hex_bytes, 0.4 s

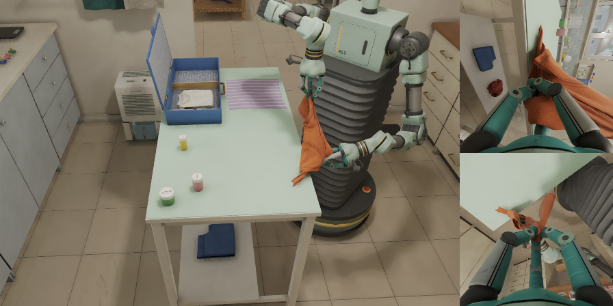R 292 744 1175, 3 100 -4, 89 0 46, 1, tips 0 -4 147, 5 9 147, -9 4 149. L 347 985 1055, -93 33 -13, -23 -83 -50, 19, tips 0 -11 141, -18 -6 137, -10 20 143. Base. Camera 1855, 0 66 75, 100 1 0

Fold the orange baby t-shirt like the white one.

8048077FA800800800A6E8008008008008008008008008008007FB7F8800800800A04800800800800800800800800800800800800
